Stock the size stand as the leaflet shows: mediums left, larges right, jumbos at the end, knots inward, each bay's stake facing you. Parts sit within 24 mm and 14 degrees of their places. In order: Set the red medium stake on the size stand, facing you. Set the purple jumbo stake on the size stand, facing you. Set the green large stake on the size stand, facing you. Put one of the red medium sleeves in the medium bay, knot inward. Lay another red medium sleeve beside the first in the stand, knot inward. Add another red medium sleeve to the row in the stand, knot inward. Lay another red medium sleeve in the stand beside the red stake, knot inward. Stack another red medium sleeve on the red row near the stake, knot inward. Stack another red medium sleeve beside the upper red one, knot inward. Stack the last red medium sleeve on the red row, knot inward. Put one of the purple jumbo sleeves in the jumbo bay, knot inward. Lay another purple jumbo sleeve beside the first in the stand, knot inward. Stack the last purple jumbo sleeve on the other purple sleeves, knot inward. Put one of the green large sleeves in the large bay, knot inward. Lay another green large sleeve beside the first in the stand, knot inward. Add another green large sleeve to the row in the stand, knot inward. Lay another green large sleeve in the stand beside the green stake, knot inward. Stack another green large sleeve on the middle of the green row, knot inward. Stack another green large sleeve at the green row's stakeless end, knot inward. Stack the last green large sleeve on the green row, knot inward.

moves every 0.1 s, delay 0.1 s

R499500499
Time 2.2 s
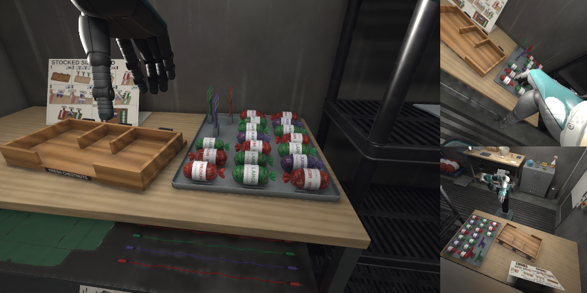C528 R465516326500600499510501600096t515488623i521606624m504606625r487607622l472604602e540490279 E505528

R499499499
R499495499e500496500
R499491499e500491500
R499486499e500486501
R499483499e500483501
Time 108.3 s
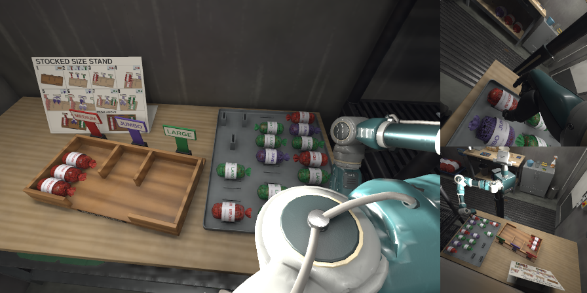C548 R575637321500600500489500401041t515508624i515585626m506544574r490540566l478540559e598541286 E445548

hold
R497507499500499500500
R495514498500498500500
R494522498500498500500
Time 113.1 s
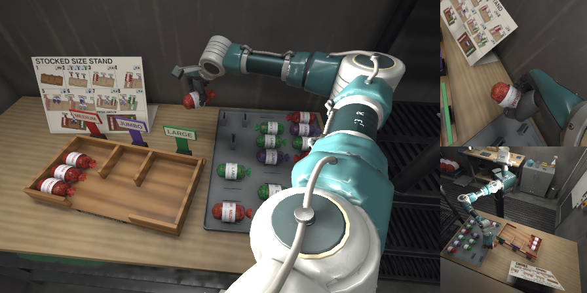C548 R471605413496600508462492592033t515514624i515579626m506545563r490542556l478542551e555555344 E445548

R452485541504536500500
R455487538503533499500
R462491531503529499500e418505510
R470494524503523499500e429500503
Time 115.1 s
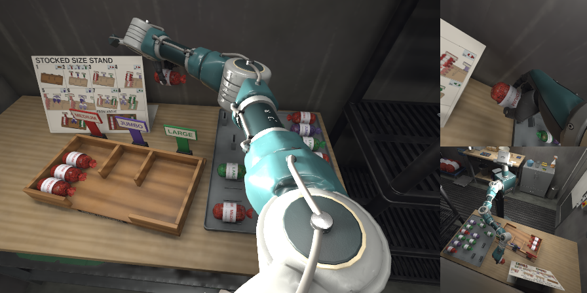C548 R448600434503599512522488597033t515514624i515579626m506545563r490542556l478542551e508561352 E445548

B509521500
B513532501
B517542501
B520550501
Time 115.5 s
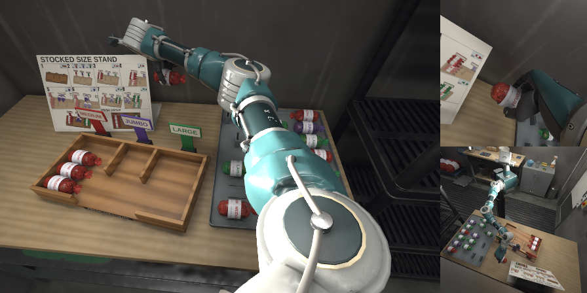C548 R447600433503599512522488597033t515514624i515579626m506545563r490542556l478542551e505561350 E445548

B523556501
B525561501
B527564501
B527566501
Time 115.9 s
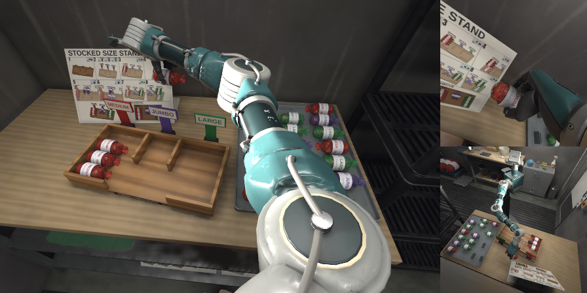C548 R448600433503599512522488597033t515514624i515579626m506545563r490542556l478542551e505561350 E445548

B527566501
B526564501
B525560500
B522554501
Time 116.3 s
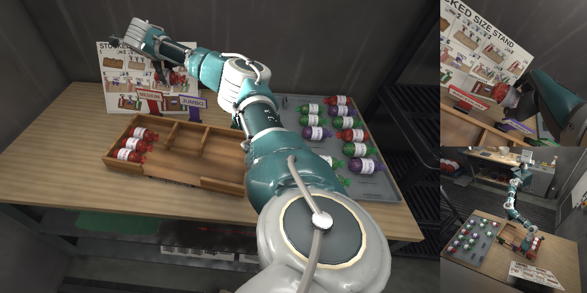C548 R448600434503599512522488597033t515514624i515579626m506545563r490542556l478542551e506561350 E445548

B519547501
B516539501
B512530500
B508519500
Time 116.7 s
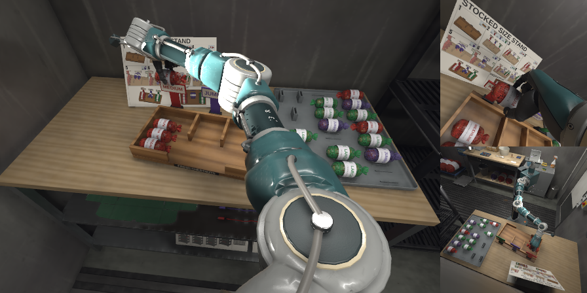C548 R449600434503599512522488597033t515514624i515579626m506545563r490542556l478542551e508561352 E445548

B504508500
hold
hold
hold
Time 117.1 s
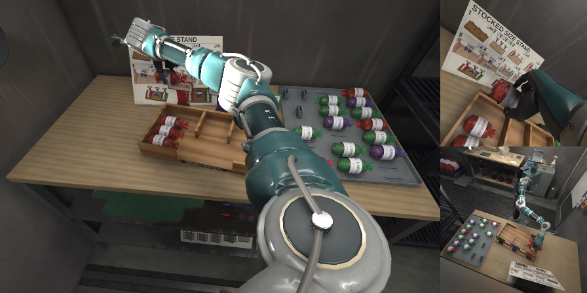C548 R449601434503599512523488597033t515514624i515579626m506545563r490542556l478542551e509561352 E445548

hold
hold
hold
hold
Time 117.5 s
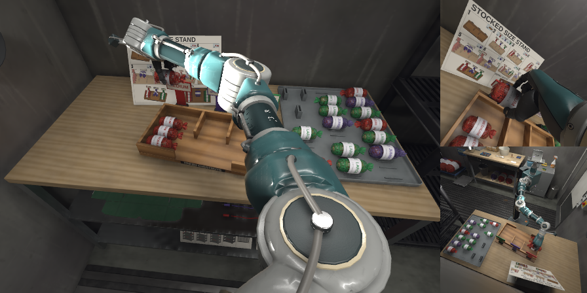C548 R448600434503599512522488597033t515514624i515579626m506545563r490542556l478542551e508561352 E445548

hold
R501506498
R502516498
R503530498
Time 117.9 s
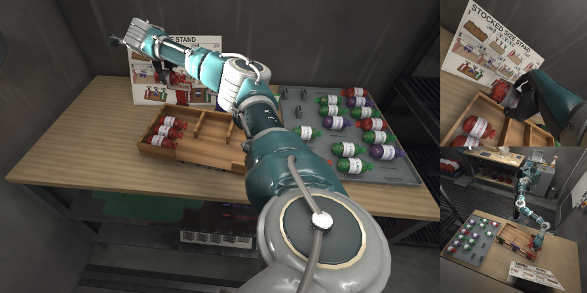C548 R448602434503599512522488597033t515514624i515579626m506545563r490542556l478542551e509562352 E445548

R504539499
R504545499
R504544499501501500500
R503534498
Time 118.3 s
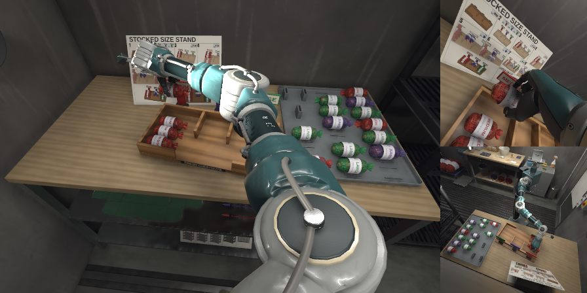C548 R450619434503599512523488597033t515514624i515579626m506545563r490542556l478542551e508569350 E445548

R502523498
R501510498t502518497i501482497r500501500
R501503498
hold
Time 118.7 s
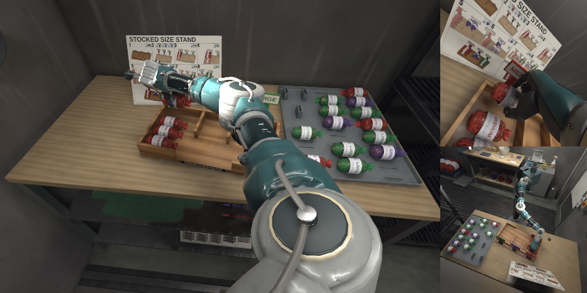C548 R450628434503599512523487596033t515514624i515579625m506545563r490543556l478542551e508572350 E445548

hold
hold
hold
R500504498500499500500
R500512499
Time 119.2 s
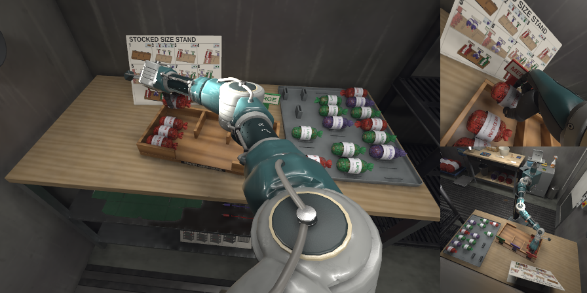C548 R450628434503599512523487596033t516514624i515579625m506545563r490543556l478542551e508572350 E445548

R500520499500498500500
R499521499e490507497
R500519498e491505497
R501513498t500514498i501486498
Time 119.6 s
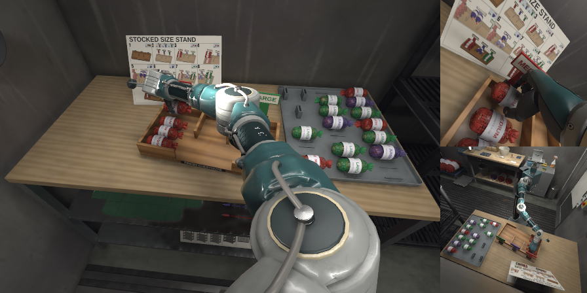C548 R450637434503599512521488597033t516514624i515579625m506545563r490543556l478542551e505575349 E445548

R501507498t500505500i500495500
R500502498t500499500i500501500
Rt500499500i500501500
R500499497t500498500i500501500
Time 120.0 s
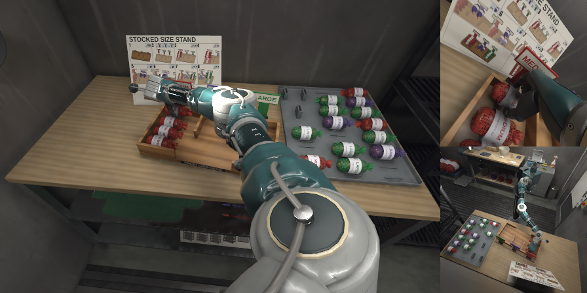C548 R450639435503599512522488597034t516513624i514580626m506545563r490543556l478542551e504576348 E445548

Rt500497500i500502500
Rt500495500i500503500
hold
Rt500494500
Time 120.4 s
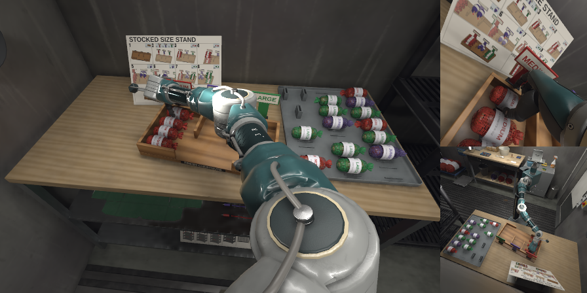C548 R450639435503599512522488597036t516513624i514583626m506545563r490543556l478542551e504576348 E445548

Rt500494500
Rt500493500
Rt500492500
hold
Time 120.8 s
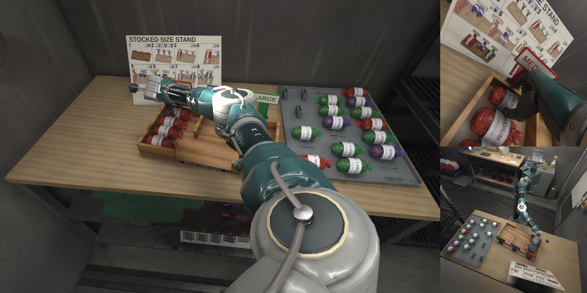C548 R450639435503599512522488597037t516513624i514583626m506545563r490543556l478542551e504576348 E445548

R500496497t500492500
R500490496t500491500
R502481494t500491499
R507474491t500492499i500502500m500500501
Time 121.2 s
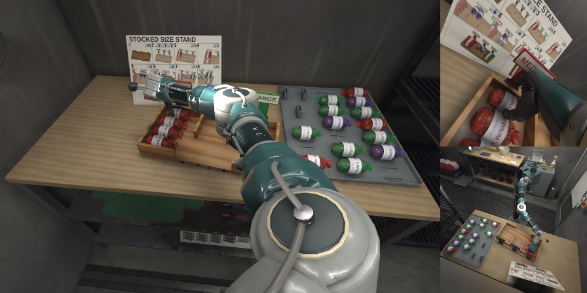C548 R450636434503599512521488597043t516506624i514583626m506545563r490543556l478542551e507574349 E445548

R517467488t499500500m500499505r500500503l500500503
R526464484499499501500t499504501i501501500m500498507r500499504l501498505
R537467480498499501500t499505501m500498508r500496505l501497504
R547474477498499500500m500500506r500498505l501498504
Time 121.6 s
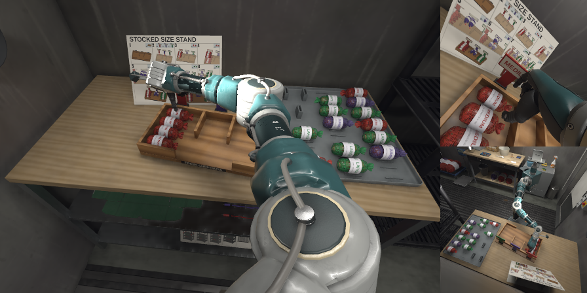C548 R459623428502599512520488597042t515507625i515585626m506543570r490541560l479540555e523569351 E445548

R554482474498499500500t500502500m500501504r500501504l500499504
R557488472498498500500r500501503l500500502
R559494471498498500500m500500501r500500502l500500502
R559497471498498500500m500500501
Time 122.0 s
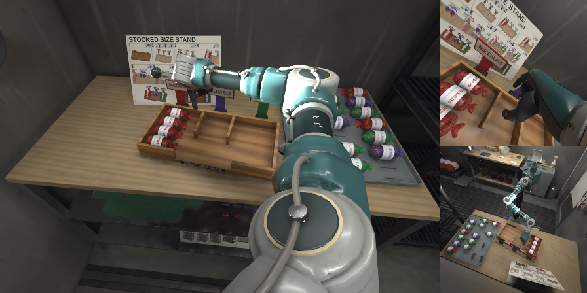C548 R481618418502599510518490598040t515509625i515585626m506544574r490541565l478539559e548561346 E445548

R560499471498498500500r500499501
R560499471497498500500
R560499471e546465468
R560499471498499501500e542467464
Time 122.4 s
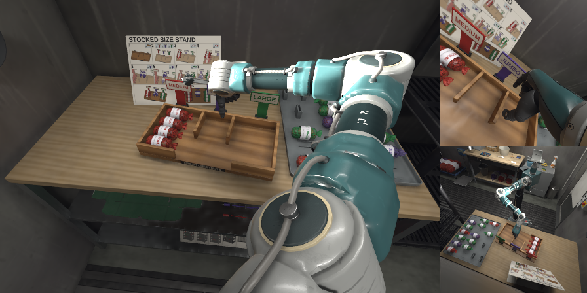C548 R505618406501600507516492598040t515509625i515585626m506544574r490540566l478539560e569547335 E445548

R560500471498498501500e538468461
R560499471497498500500e533466459
R559499470497498500500e528467458
R559500470498498500500e524471457
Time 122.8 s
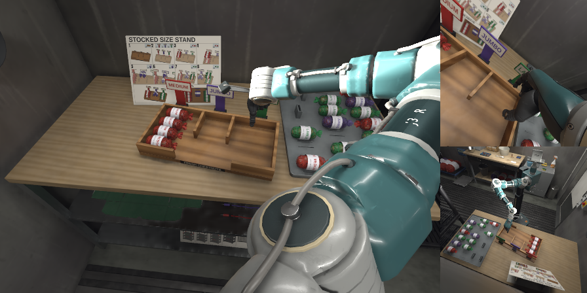C548 R529618395500600505514495599040t515509625i515585626m506544574r490540566l478539560e583534318 E445548

R558502471498498500500e520474458
R557506472e515479462
R556512473498499500500e512485467
R554519474498498500500
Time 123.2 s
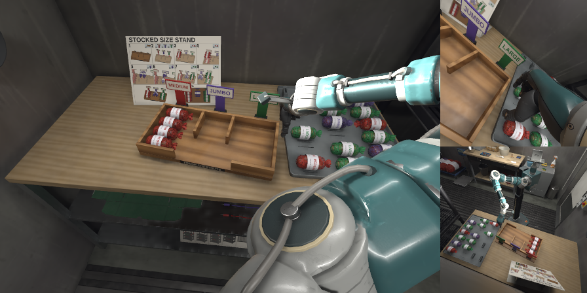C548 R552620384500600503511497599040t515509625i515585626m506544574r490540566l478539560e590525302 E445548

R551524476498498500500
R546528477
R537527481499499500500
R528524485
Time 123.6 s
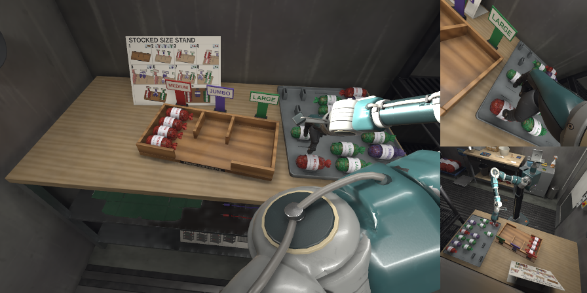C548 R571631375499600501509499600040t515509625i515585626m506544574r490540566l478539560e593526293 E445548

R517518490
R509512495499500499500
R503506498
hold
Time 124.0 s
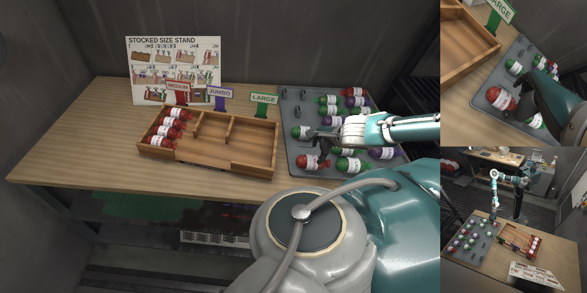C548 R577637372500600500509500600040t515509625i515585626m506544574r490540566l478539560e595530292 E445548

hold
hold
hold
hold
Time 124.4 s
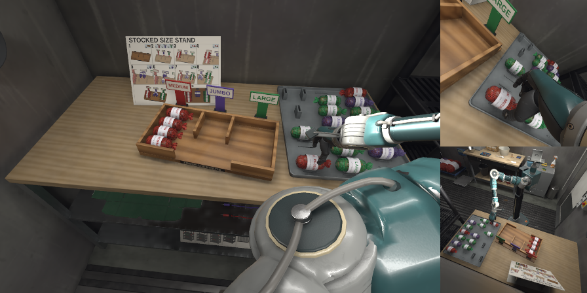C548 R577637372500600500509500600040t515509625i515585626m506544574r490540566l478539560e595530292 E445548

R497500501
hold
hold
hold
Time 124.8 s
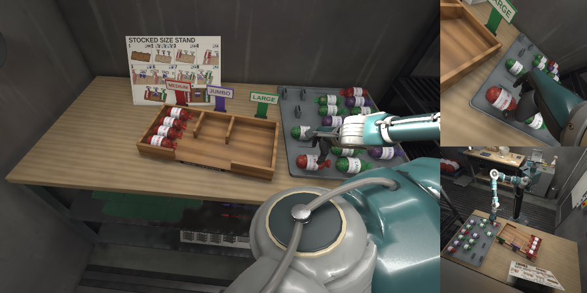C548 R576637372500600500509500600040t515509625i515585626m506544574r490540566l478539560e595530292 E445548

hold
hold
hold
hold
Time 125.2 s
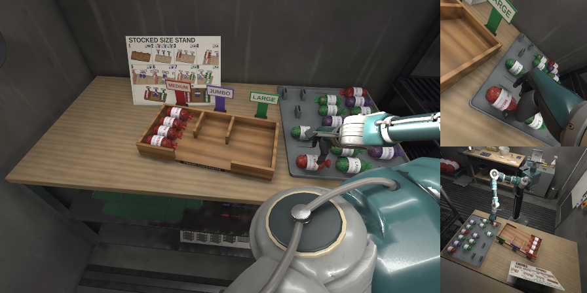C548 R576637372500600500509500600040t515509625i515585626m506544574r490540566l478539560e595530292 E445548

hold
hold
hold
hold
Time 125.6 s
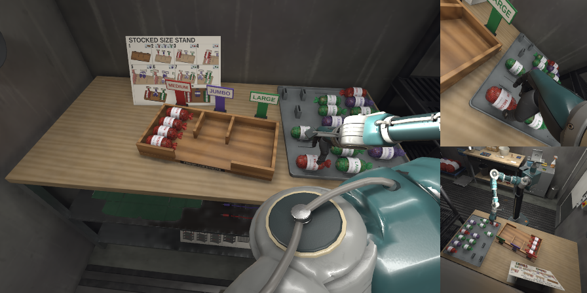C548 R576637372500600500509500600040t515509625i515585626m506544574r490540566l478539560e595530292 E445548

hold
hold
hold
hold
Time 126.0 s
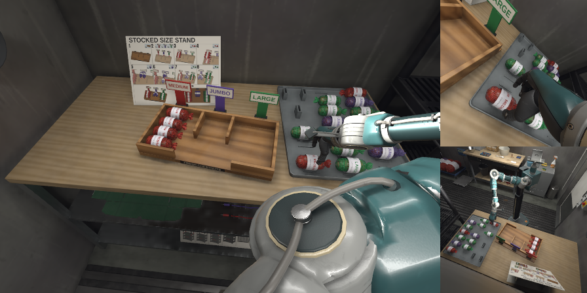C548 R576637372500600500509500600040t515509625i515585626m506544574r490540566l478539560e595530292 E445548

hold
hold
R498507502
R498514503
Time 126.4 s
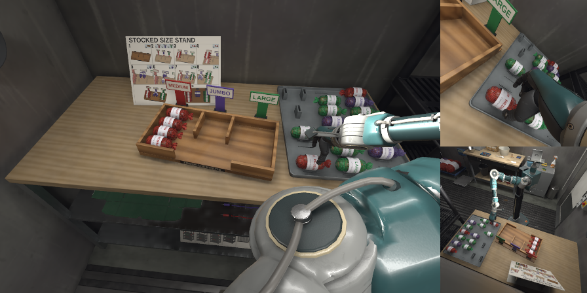C548 R576638373500600500509500600040t515509625i515585626m506544574r490540566l478539560e595531293 E445548

R498523504
R499525503
R499523501
R499516499t500502500i500498500
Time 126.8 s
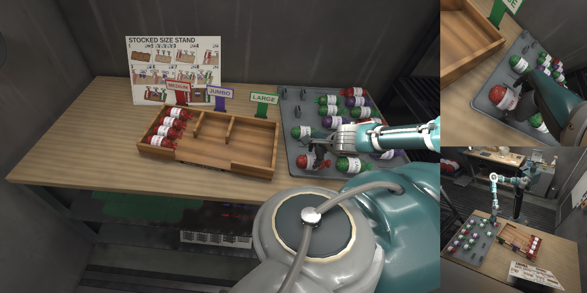C548 R576647374500600500509500600040t515509625i515585626m506544574r490540566l478539560e596540294 E445548

R499509499t500504500i500496500
Ri500496500
R499501500t500504500i500495500
Rt500498500i500495500
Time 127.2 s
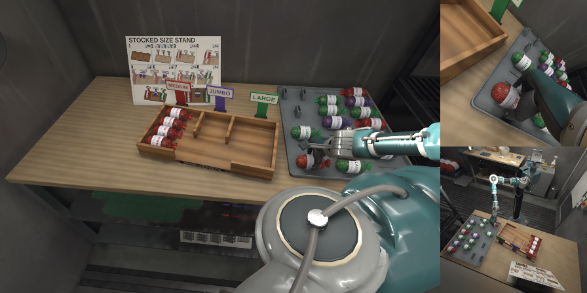C548 R576650374500600500509500600035t515512625i515580626m506544574r490540566l478539560e596542295 E445548

Rt500499500i500499500
Rt500507499i500494499m500500499r500500499l501500499
Rt501516498i501489498m500500497r500500497l501500497
Rt501519498i501485498
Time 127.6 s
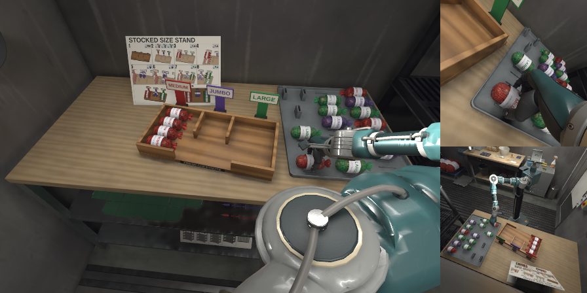C548 R576650374500600500509500600033t515513624i515578625m506544573r490540564l479539559e596543295 E445548

Rt501517498i502484498m500500497r500500497l501500497
Rt501519497i502482497m500500497r500500497l501500497
Rm500500497
Rm500500497r500500497l500500498
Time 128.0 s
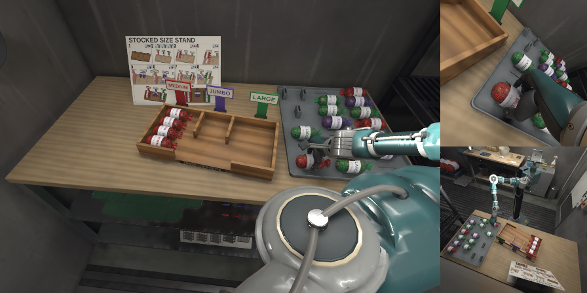C548 R576650374500600500509500600032t515514624i515578625m506544569r490540561l479539555e596543295 E445548

R499496499
R499490499m500500497r500501497l500501498
R498481500
R496472501m500500497l500501498
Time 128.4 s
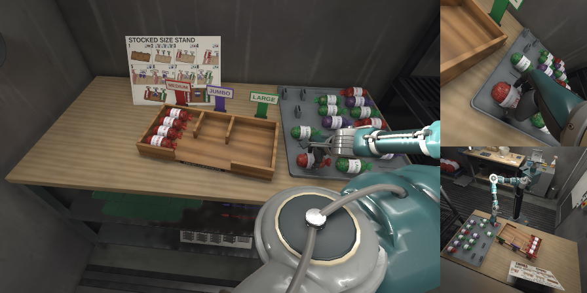C548 R576646374500600500509500600032t515514624i515578625m506544566r490540558l479540553e596539294 E445548

R491462503
R484455506500501500500m500501498r499501499l500501499
R473454510
R463457514500501500500
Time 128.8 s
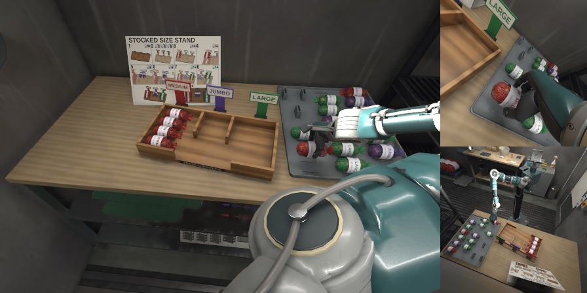C548 R570630376500600500510500600033t515514624i515578625m506545563r490541557l478541551e592525296 E445548

R454465519500501500500r500502499
R447474522499502500500
R442484523499502500500
R439491524500502500500
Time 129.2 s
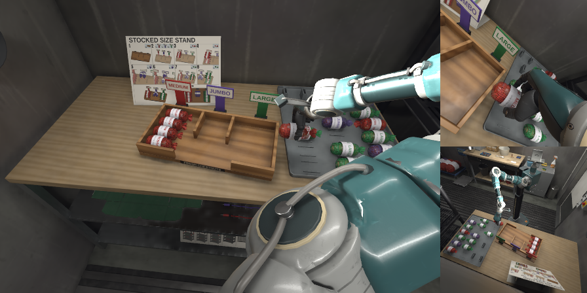C548 R551619385500600499512501599033t515514624i515578625m506545563r490543556l478541551e586520305 E445548

R438496525500502501500
R437497526500502501500e483533542
R437497525500502500500
R437496525500502500500
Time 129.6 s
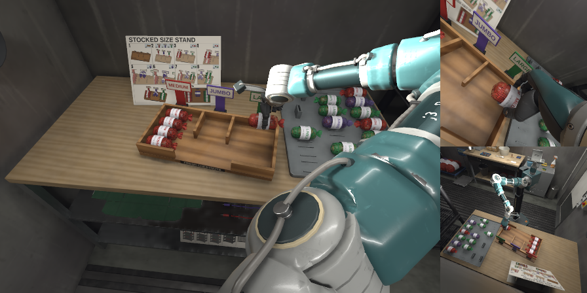C548 R526617395499600498515502599033t515514624i515578625m506545563r490543556l478541551e579532321 E445548

R438495524500502500500
R438493524500502500500
R438491524500502500500
R439490524500502500500
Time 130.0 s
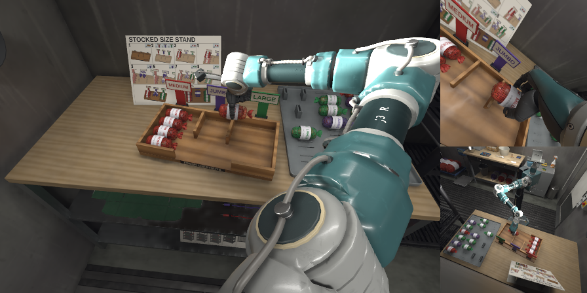C548 R501615405500600497518503598033t515514624i515578625m506545563r490543556l478541551e566549337 E445548

R439488524500502500500
R439486523500502500500e441533526
R439485523500502501500
R439484523500502501500
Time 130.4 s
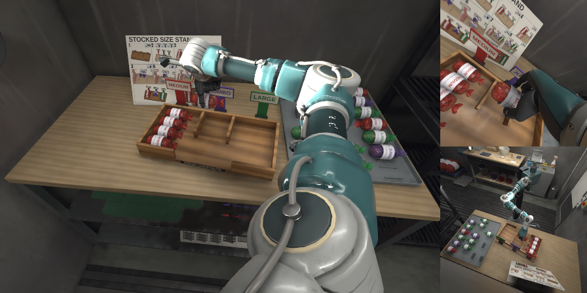C548 R476610416499600496520505598033t515514624i515578625m506545563r490543556l478541551e543563348 E445548

R442487522500502500500
R446488521500502500500
R455492518501502500500
R465495513
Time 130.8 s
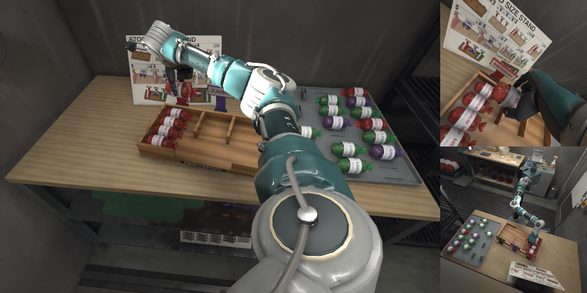C548 R454606425499600494523506597033t515514624i515578625m506545563r490543556l478541551e516566351 E445548

R477499508501501500500
R488501504
R496501501
hold
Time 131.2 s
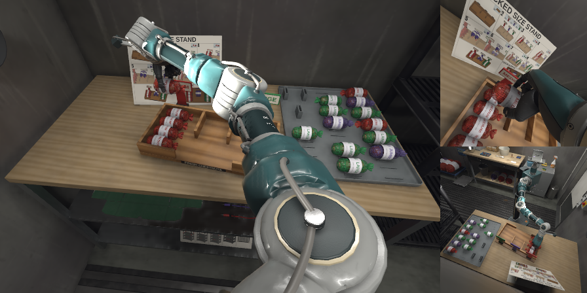C548 R448606428499600494524506597033t515514624i515578625m506545563r490543556l478541551e506565351 E445548

hold
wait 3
R501499498
R502499497
R502498497
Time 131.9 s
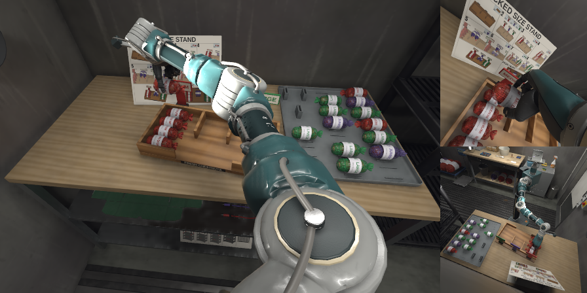C548 R448606428499600495524505597033t515514624i515578625m506545563r490543556l478541551e507566351 E445548

hold
hold
hold
R501500498
R501506498e499505500
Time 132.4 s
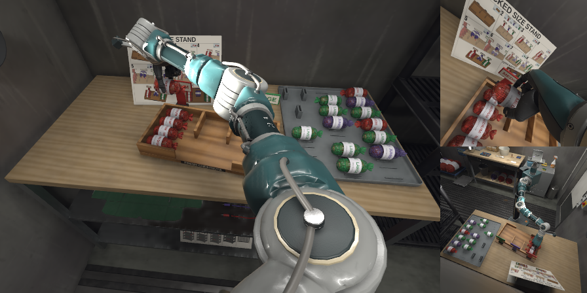C548 R448606428499600495524505597033t515514624i515578625m506545563r490543556l478541551e507566351 E445548

R501514498e499514500
R500521498e498523500
R500525498e497526499
R500525498e497526499
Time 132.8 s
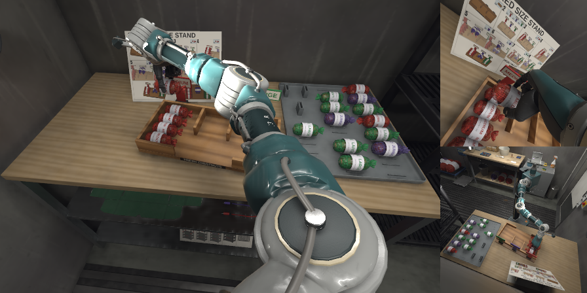C548 R448606428499600495524505597033t515514624i515578625m506545563r490543556l478541551e507566351 E445548

R501521498e498524500
R501513498e498517499
hold
R500498498
